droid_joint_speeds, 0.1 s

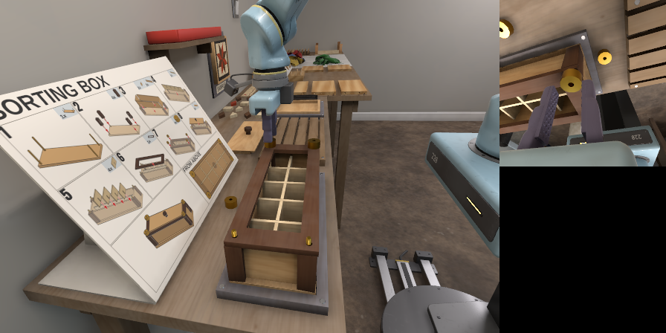R joints -38 43 -47 111 31 54 134, 532 37 100, 0 1 -100, -8 -100 -1, 29. Torso joints 528. Base. Camera 443 574 297, 23 -86 -46, -97 -22 -7

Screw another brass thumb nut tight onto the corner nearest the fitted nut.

[0.10, -0.26, 0.27, -0.15, -0.58, 0.06, -0.92, 0.59, -0.001, 0.000, 0.000, 0.00]
